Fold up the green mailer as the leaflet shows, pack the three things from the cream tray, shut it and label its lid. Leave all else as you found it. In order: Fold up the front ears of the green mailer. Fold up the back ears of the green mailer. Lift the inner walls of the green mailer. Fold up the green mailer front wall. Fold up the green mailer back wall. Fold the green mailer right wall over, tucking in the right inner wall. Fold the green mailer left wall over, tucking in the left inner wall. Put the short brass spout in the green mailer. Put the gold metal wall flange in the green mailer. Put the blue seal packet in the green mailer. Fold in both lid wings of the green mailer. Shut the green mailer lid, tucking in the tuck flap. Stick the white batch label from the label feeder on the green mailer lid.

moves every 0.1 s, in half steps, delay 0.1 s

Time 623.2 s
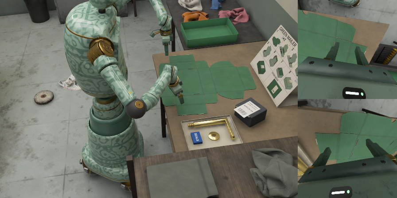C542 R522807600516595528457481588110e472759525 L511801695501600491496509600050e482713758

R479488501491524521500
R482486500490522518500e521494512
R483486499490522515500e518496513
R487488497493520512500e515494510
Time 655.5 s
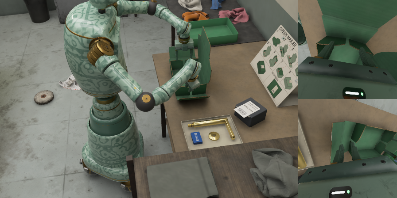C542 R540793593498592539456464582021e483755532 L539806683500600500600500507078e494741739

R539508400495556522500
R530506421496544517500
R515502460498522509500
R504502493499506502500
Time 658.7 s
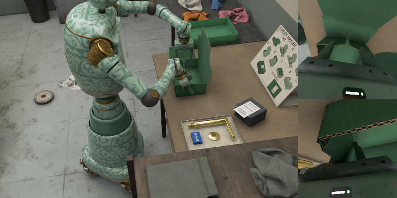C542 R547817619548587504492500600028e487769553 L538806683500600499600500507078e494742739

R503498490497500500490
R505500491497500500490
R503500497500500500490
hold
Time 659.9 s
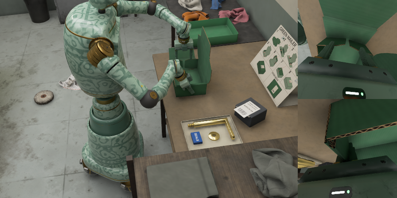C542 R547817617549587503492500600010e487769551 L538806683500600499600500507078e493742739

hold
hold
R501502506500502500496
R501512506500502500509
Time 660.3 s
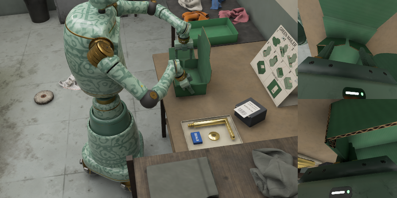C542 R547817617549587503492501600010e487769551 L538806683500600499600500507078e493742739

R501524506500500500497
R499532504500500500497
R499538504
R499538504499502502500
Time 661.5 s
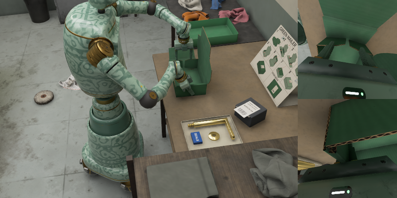C542 R547819617548588503493500600009e486770552 L538806683500600499600500507078e494742739

hold
hold
R503526500491506495500
R504524493480512493500
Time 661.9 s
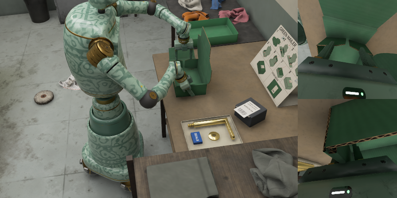C542 R547820617547588504492500600030e486769552 L538806683500600499600500507078e494742739

R504524493478514492500
R504524498
hold
hold
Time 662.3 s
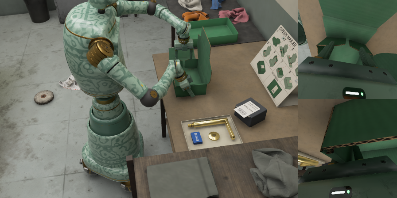C542 R547820615547588494496509600030e487770555 L538806683500600500600500507078e494742739

R501510511508498496500 L496478507499492502492
R500496518518492497500 L493446515496478502500
R503494513512494495500 L490438528487454503500
R502496504505498494477 L482458540483434504500
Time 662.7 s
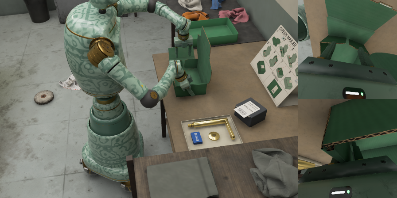C542 R547819618547588503492501600030e487770553 L537799685499600497598501518070e493739741

L480472549479424506500
L482478550480424509460
L486486554481426510460
L491492558483430512480
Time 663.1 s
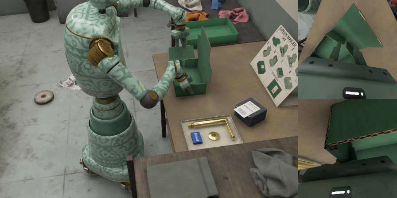C542 R547819618548588504492500600009e486770552 L533793695500599483575511565030e484734754

R501500498498502499497 L497500566483434514500
R501500498498502499504 L502506569483440517500
L505510572484442516500
R500500500 L505512572486442517500
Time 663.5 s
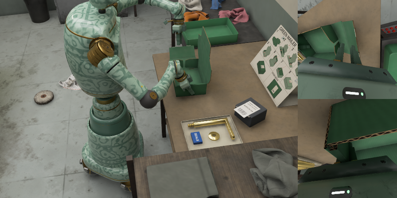C542 R547819618548588503493500600009e486770552 L533794709500596471536527590020e474733763

L507510573486442517500
L506510568487446515500
L504508542492466509500
L500504516496488505500
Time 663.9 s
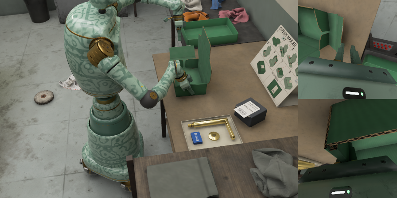C542 R547819618548588503493500600009e486770552 L535796723503593463495537593020e467732767

hold
hold
L498500499501500498500
hold
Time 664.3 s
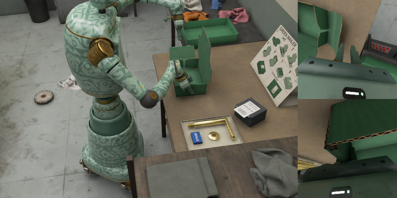C542 R547819618548588503493500600009e486770552 L535796724503593462493538592020e466733768

L500522500
L504560498
L507564480500502500516
L506526445
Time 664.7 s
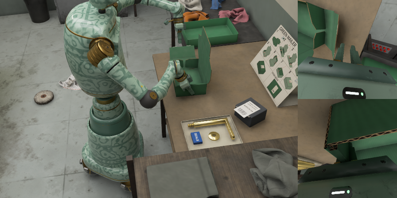C542 R547819618548588503493500600009e486770552 L535804723503593463493537592022e467735767

L506482421500500500500
L505458413
L505454413500500500517
L505460416e538484477
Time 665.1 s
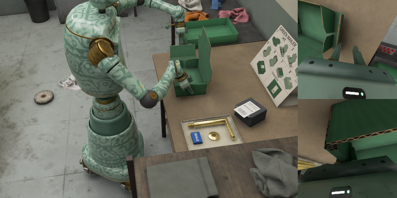C542 R547819618548588503493500600009e486770552 L537799706503593463493537592052e474736762

L506474411500500500517
L506492409
L505516410501500498500
L505538419504500498500
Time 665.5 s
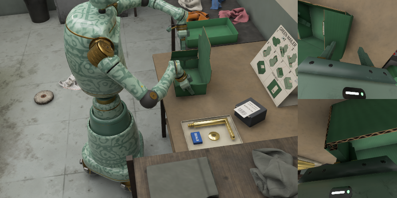C542 R547819618548588503493500600009e486770552 L538797687503593463493537593069e483736755

L504554439509500492485
L505562465514498483500
L504558485520498475500
L503544497527498473500
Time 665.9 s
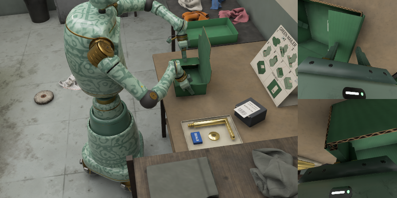C542 R547819618548588503493500600009e486770552 L539807678511595470495531595055e487740749

L504534501535494474490
L506534502540490471500
L510532503536490470500
L510526506525494474500
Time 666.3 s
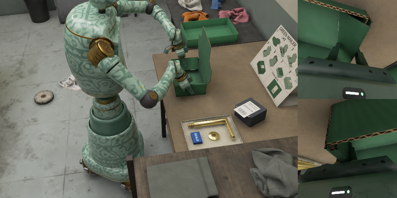C542 R547819618548588503493500600009e486770552 L541815678534594497494506600045e491744741

L509520508514496477500
L507516511507498482500
L505512512504500485493
L502506517501500490500
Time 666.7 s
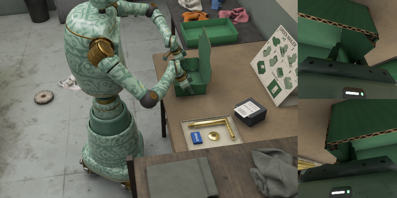C542 R547819618548588503493500600009e486770553 L542818679545589503493500600045e491747740

L499502517501500496483
L500498516
L501498511503498500482
hold
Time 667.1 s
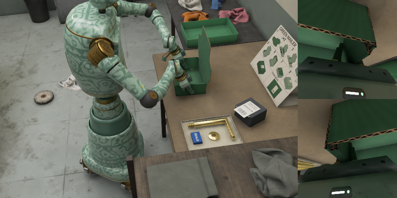C542 R547819618549587504493500600009e486770553 L542818681548588503493500600017e489748742

hold
hold
L500498503501500498497
hold
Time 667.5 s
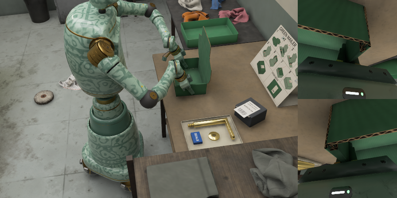C542 R547819618548587504493500600009e486770553 L542818681548588503493500600011e489747742

hold
hold
L500500503500498500496
L500510503500498500509
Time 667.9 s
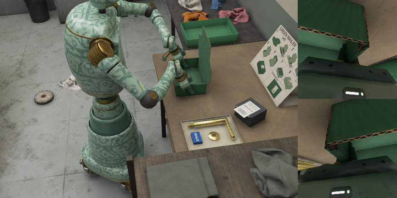C542 R547819618548587504493500600009e486770552 L542818681548587503493500600009e489747742

L499520502500498500497
L500528503500498500497
L499538502
L499540502
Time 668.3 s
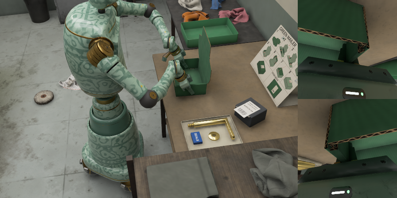C542 R547819618548588503494500600009e486770553 L542819681549587502493501600009e489748742

L497538503502498501500
hold
hold
hold
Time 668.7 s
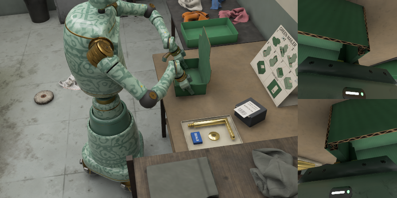C542 R547819618548588503494500600009e486770553 L542820681549587503493501600009e489749742

hold
hold
L499538502
L500540503
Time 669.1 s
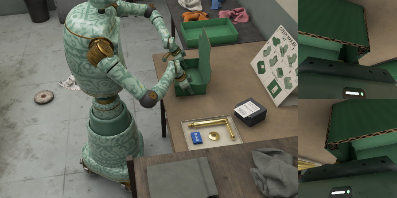C542 R547819618548588503494500600009e486770553 L542820681549587503493501600009e489749742

L500542503
L500540503
hold
hold
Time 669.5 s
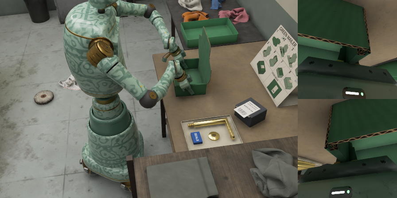C542 R547819618548588503494500600009e486770553 L542821681548588503493501600009e489749742

hold
L500536503501498498521
hold
hold
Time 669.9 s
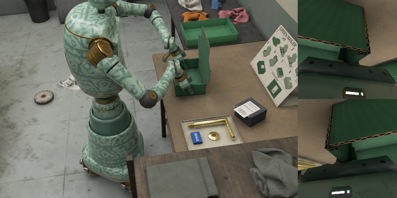C542 R547819618548588503494500600009e486770553 L542821681548588503493500600024e489749742

hold
L502532507508494494500
L501526514519488495500
L501524514522486495500
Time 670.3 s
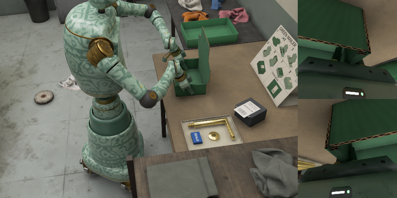C542 R547819618548588503494500600009e486770553 L542821682546589506492498600030e489749741

hold
hold
hold
hold
